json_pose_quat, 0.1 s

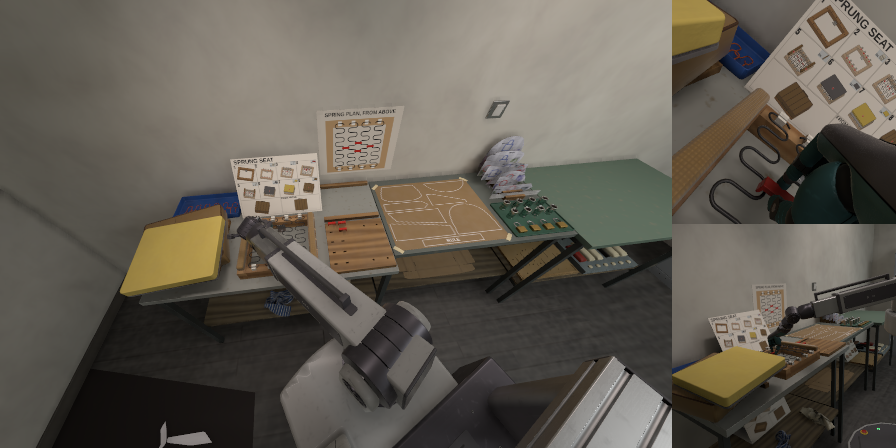R 701 96 882, 0 0 -100, 91 -41 0, 0, tips 16 41 121, 16 63 122, 7 33 70, -7 29 64, -17 31 57. Base. Camera 20 131 1683, 55 -34 -76, -52 -85 0
{"arm": {"position": [0.701, 0.096, 0.882], "rotation": [0.000, 0.840, 0.543, -0.001], "gripper": 0.000, "thumb": [0.016, 0.041, 0.121], "index": [0.016, 0.063, 0.122], "middle": [0.007, 0.033, 0.070], "ring": [-0.007, 0.029, 0.064], "little": [-0.017, 0.031, 0.057]}, "base": [0.000, 0.000, 0.000]}

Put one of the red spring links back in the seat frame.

{"arm": {"position": [0.701, 0.096, 0.879], "gripper": 0.001, "thumb": [0.017, 0.045, 0.119], "index": [0.017, 0.059, 0.121], "ring": [-0.008, 0.029, 0.063], "little": [-0.016, 0.031, 0.057]}}
